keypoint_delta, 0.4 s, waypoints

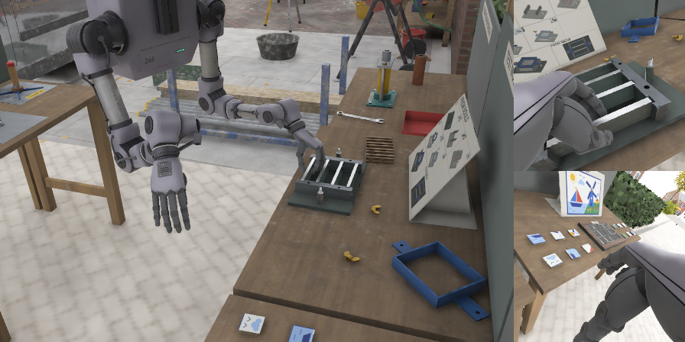R -198 678 979, 12 99 -7, 10 -9 -99, 96, tips 15 -12 123, 26 105 124, 5 106 125, -16 106 122, -40 102 103. L 153 842 1465, -10 93 -37, -92 5 38, 21, tips 15 -29 125, 22 -65 125, 5 -64 126, -13 -66 121, -32 -65 109. Base. Camera 890, -1 50 87, 100 3 0

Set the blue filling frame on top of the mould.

R500500500 L515425503504501498496501501t500500500i500500500m500499500r500502501l500500500
